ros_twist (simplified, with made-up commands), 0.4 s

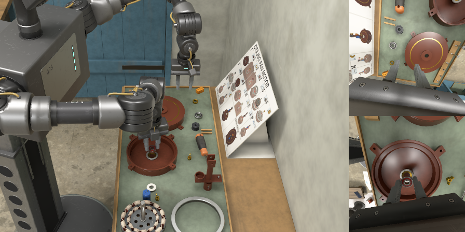R 388 116 71, 0 0 -100, 82 57 0, 31. L 431 382 169, 0 0 -100, -94 -33 0, 39. Base. Camera 761 -950 1294, -19 70 -69, 95 30 4

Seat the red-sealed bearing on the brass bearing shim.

right_twist: {linear: {x: 0.001, y: 0.001, z: -0.053}, angular: {x: 0.00, y: 0.00, z: 0.00}}
right_gripper: {position: 0.028}
left_twist: {linear: {x: 0.000, y: 0.000, z: 0.000}, angular: {x: 0.00, y: 0.00, z: 0.00}}
left_gripper: {position: 0.039}
cmd_vel: {linear: {x: 0.000, y: 0.000}, angular: {z: 0.000}}
